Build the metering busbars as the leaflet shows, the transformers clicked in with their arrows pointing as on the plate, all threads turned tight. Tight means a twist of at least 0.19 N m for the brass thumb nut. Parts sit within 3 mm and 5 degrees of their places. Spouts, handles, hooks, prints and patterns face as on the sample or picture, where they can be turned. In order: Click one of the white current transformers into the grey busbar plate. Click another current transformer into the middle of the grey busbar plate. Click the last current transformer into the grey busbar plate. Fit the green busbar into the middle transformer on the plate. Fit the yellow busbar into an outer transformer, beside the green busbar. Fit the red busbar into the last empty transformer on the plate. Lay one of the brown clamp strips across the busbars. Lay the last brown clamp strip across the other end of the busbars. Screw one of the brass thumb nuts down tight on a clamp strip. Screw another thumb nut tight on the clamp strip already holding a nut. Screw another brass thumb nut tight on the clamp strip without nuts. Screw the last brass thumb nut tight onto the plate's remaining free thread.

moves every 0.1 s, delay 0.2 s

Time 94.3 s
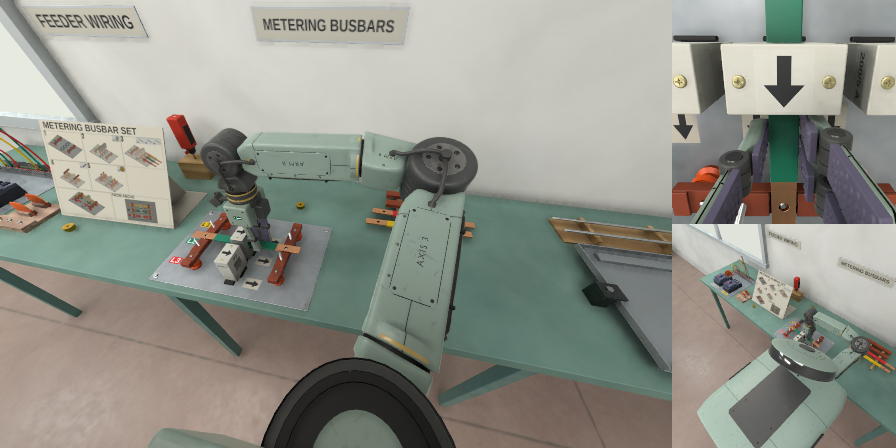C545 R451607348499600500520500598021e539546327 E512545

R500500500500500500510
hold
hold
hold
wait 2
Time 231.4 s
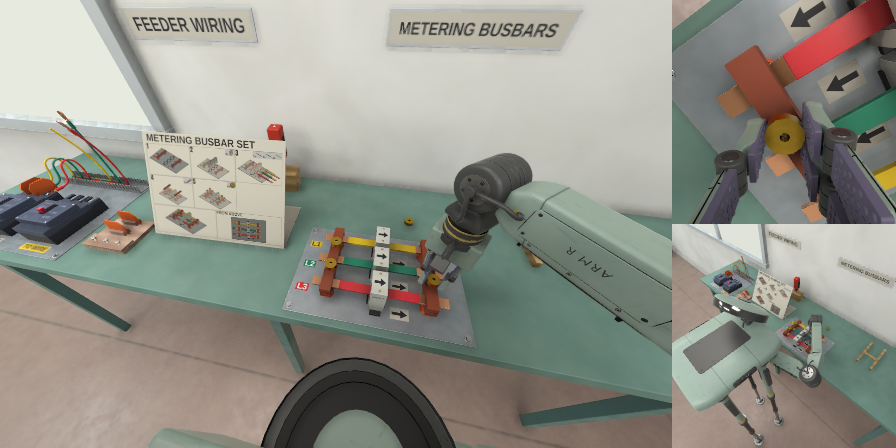C545 R554602317500600500445500584026e589547233 E512545

R500500500500559500500e500500501
R500500500500559500500e499498501
R500500500500559500500e500500501
R500500500500560500500e500499501
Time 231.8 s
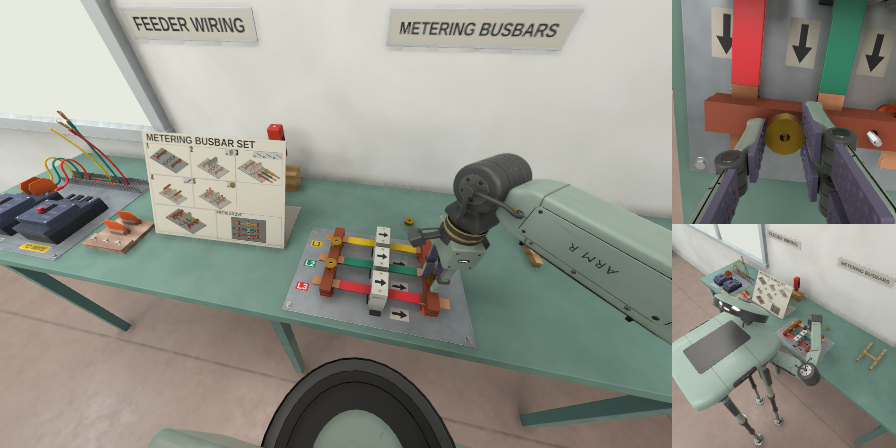C545 R554602317500600500529500596026e588544233 E512545

R500500500500559500500e500500500
R500500500500560500500e501502501
R500500500500560500500e500499500
R500501500500559500500e501501499
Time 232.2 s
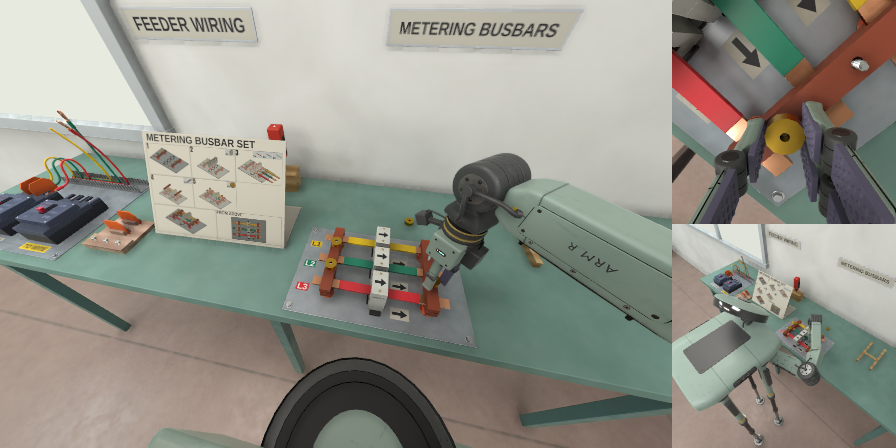C545 R554602317500600500588500547026e588544233 E512545

R500501500500559500500e499498499
R500501500500560500500e501501499
R500501499500559500500e501502499
R500501499500558500500e500499498
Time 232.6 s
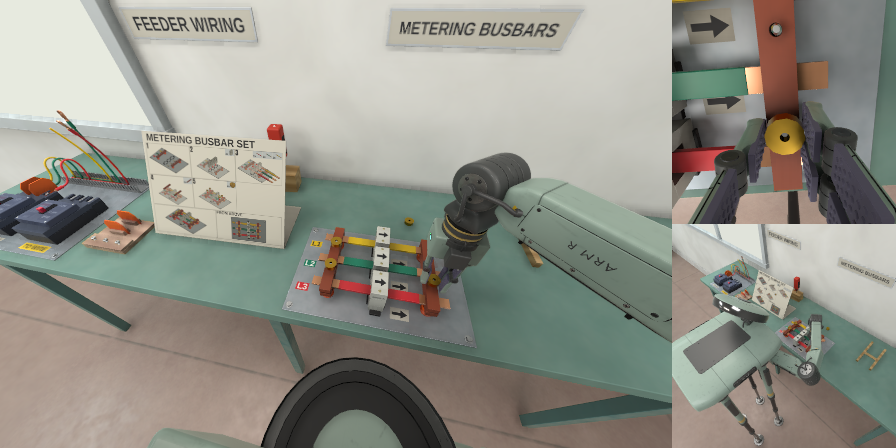C545 R554602317500600500587500451026e588544233 E512545

R500501499500560500500e500501499
R500501499500561500500e499498498
R500501499500561500500e501503499
R500501499500559500500
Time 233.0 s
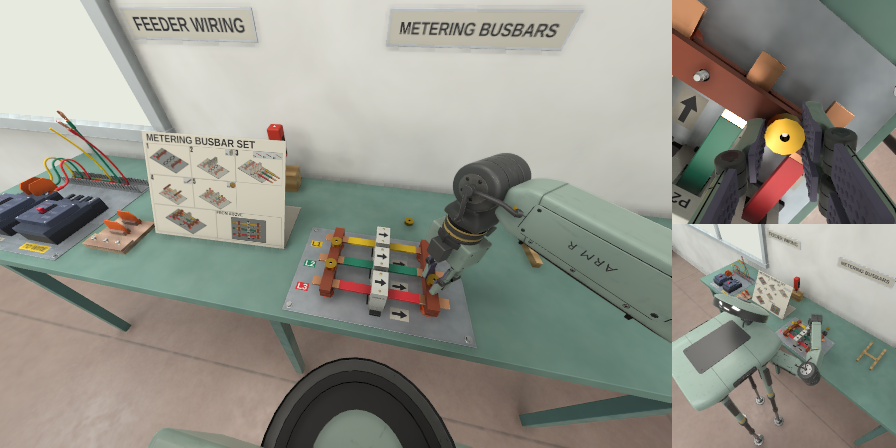C545 R554602317500600500518500402026e587544233 E512545

R499501499500559500500e497494498
R499501499500555500500e498496498
R499501499500534500500
R499501499500512500500
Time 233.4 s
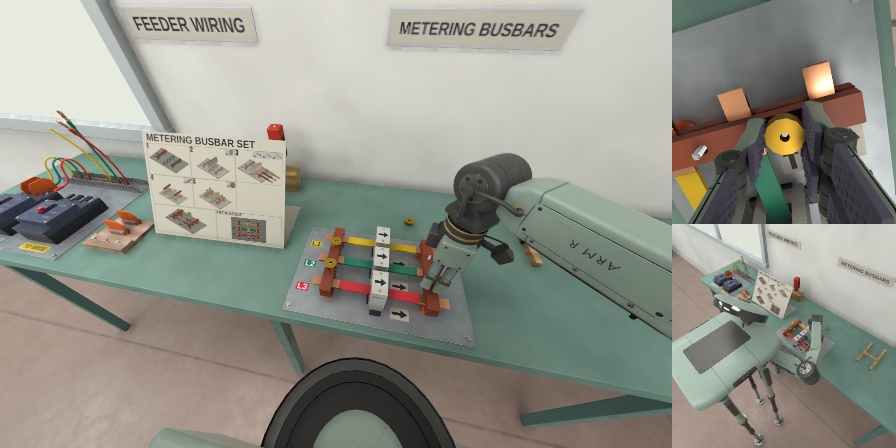C545 R554602317500600500444500417026e587542233 E512545

hold
R499501500500500500500
hold
R500500500
hold
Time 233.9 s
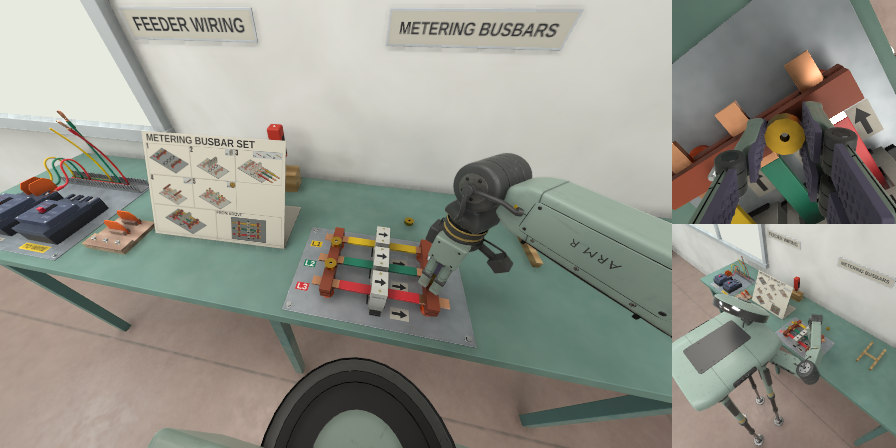C545 R554602317500600500428500430026e586541232 E512545

hold
hold
R500500500500500500510
R499500500500500500506
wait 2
R500500500500498500500
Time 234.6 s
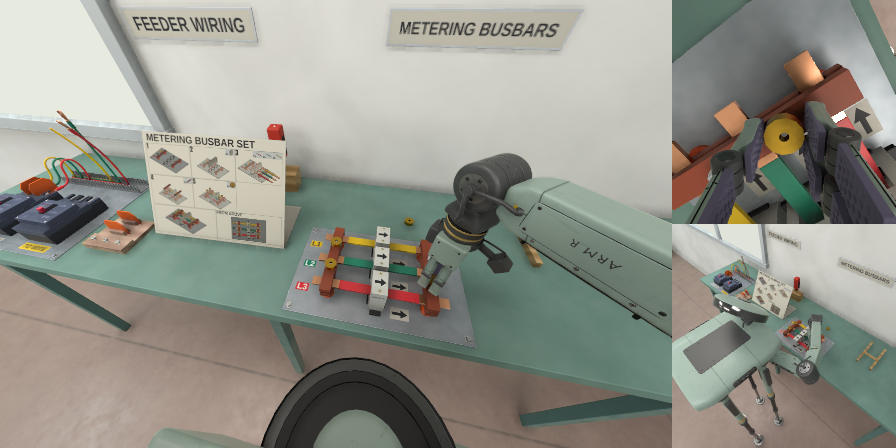C545 R554602317500600500429500430032e586540232 E512545

R500500500500480500500
R500500500500457500500
R500501500500444500500
R500501500500442500500e511530506
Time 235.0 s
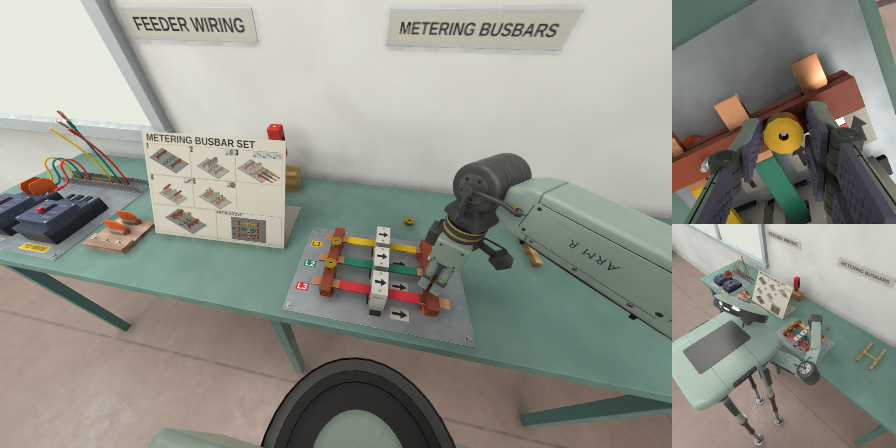C545 R554602317500600500454500411032e588544233 E512545

R500500500500440500500
R500500500500440500500e506519505
R500500500500440500500e502506502
R500500499500440500500e500502501
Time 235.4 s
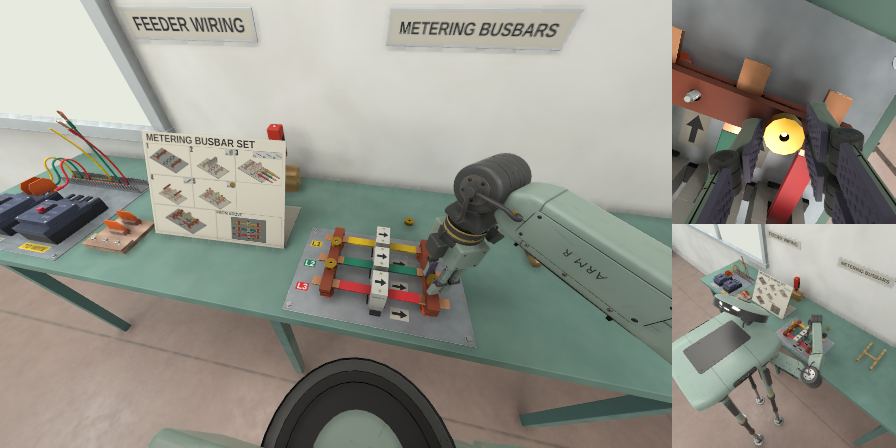C545 R554602317500600500539500408032e591555235 E512545

R500500499500441500500e500501500
R500500500500441500500e500500501
R500500500500440500500e500499500
R500501500500441500500e499497499
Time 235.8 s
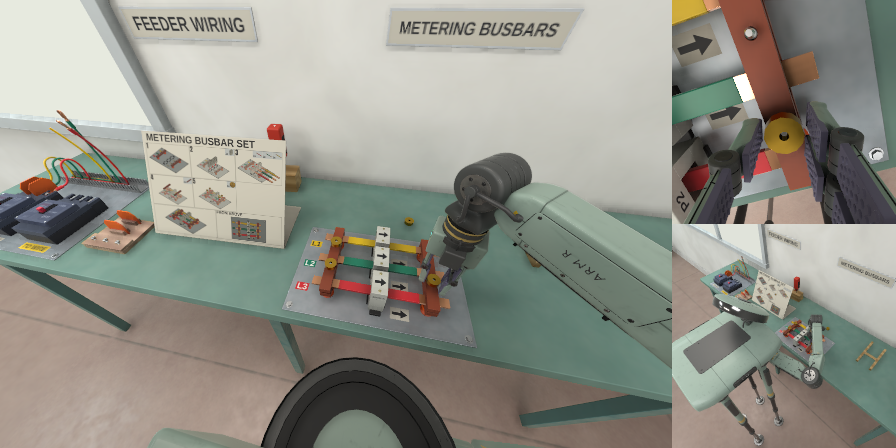C545 R554602317500600500593500462032e592556236 E512545

R500500500500440500500e500500500
R500500500500442500500e500499499
R500500500500440500500e501503500
R500500500500440500500e500499499
